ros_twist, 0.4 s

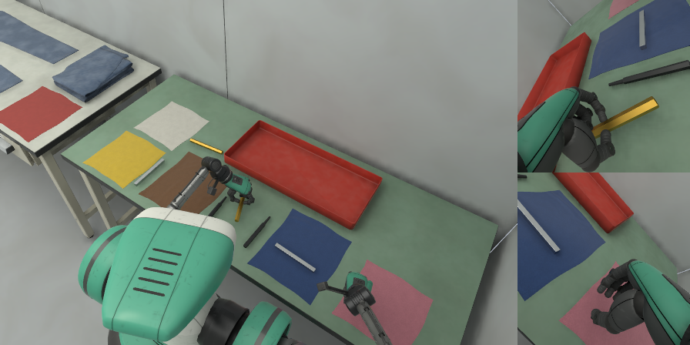R 403 -330 96, 0 0 -100, 98 17 0, 27, tips 15 26 125, 21 67 126, 4 68 125, -13 68 121, -28 70 109. L 575 163 41, 2 -4 -100, -39 92 -4, 4, tips 18 -32 107, 21 -58 110, 6 -45 63, -10 -43 56, -22 -41 51. Base. Camera -202 -317 1274, 58 31 -76, 49 -87 3

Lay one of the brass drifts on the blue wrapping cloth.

right_twist: {linear: {x: 0.000, y: 0.000, z: 0.000}, angular: {x: 0.00, y: 0.00, z: 0.00}}
right_gripper: {position: 0.026}
right_thumb: {thumb_x: 0.000, thumb_y: 0.000, thumb_z: 0.000}
right_index: {index_x: 0.000, index_y: 0.000, index_z: 0.000}
right_middle: {middle_x: 0.000, middle_y: 0.000, middle_z: 0.000}
right_ring: {ring_x: 0.000, ring_y: 0.000, ring_z: 0.000}
right_little: {little_x: 0.000, little_y: 0.000, little_z: 0.000}
left_twist: {linear: {x: -0.045, y: -0.117, z: 0.005}, angular: {x: -0.07, y: -0.03, z: 0.40}}
left_gripper: {position: 0.000}
left_thumb: {thumb_x: 0.000, thumb_y: 0.000, thumb_z: 0.000}
left_index: {index_x: 0.000, index_y: 0.000, index_z: 0.000}
left_middle: {middle_x: 0.000, middle_y: 0.000, middle_z: 0.000}
left_ring: {ring_x: 0.000, ring_y: 0.000, ring_z: 0.000}
left_little: {little_x: 0.000, little_y: 0.000, little_z: 0.000}
cmd_vel: {linear: {x: 0.000, y: 0.000}, angular: {z: 0.000}}
